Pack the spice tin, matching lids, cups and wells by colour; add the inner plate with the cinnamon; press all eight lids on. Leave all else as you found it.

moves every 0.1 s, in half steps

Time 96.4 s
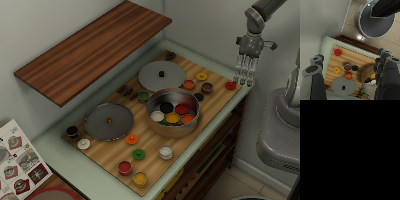C547 R600776553500600500463500407152t500408676i530590678m500590678r470590678e628625503

hold
B504500494
B515500479
B526499462
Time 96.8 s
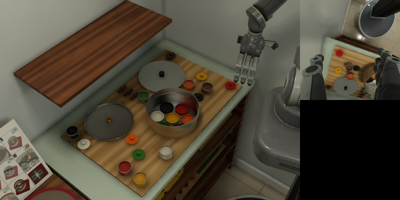C547 R601775555500600500459500409152t500408676i530590678m500590678r470590678e627625504

R497502504 B532499454
B530499458
B521499471
R503498496
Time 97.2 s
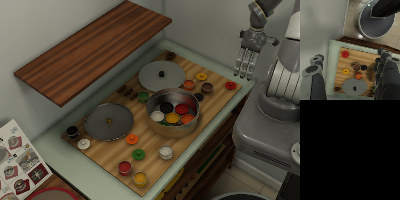C547 R605776562500600500449500414152t500408676i530590678m500590678r470590678e626626508

R501498496
hold
hold
hold
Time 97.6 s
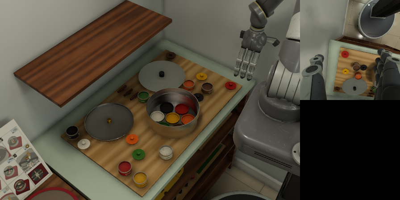C547 R605775561500600500450500414152t500408676i530590678m500590678r470590678e625625508

hold
hold
hold
hold
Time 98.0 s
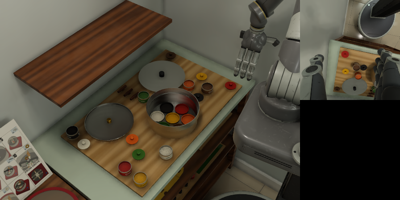C547 R605775561500600500450500413152t500408676i530590678m500590678r470590678e625625508

hold
Re501502494
R500498500
Re499504490
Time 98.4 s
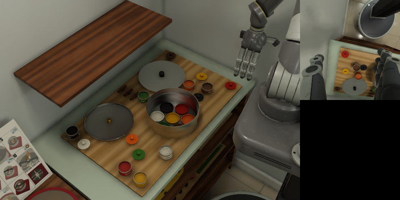C547 R605775562500600500450500414152t500408676i530590678m500590678r470590678e625626508

Re499506490
Re500508488
R500498500e500508488
Re502510486
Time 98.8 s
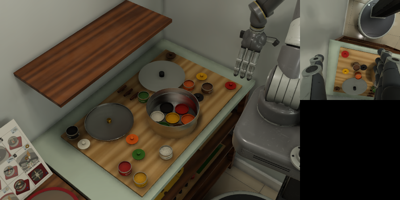C547 R605775561500600500450500413152t500408676i530590678m500590678r470590678e625628505

Re500510486
Re498512484
Re499514482
Re499516482
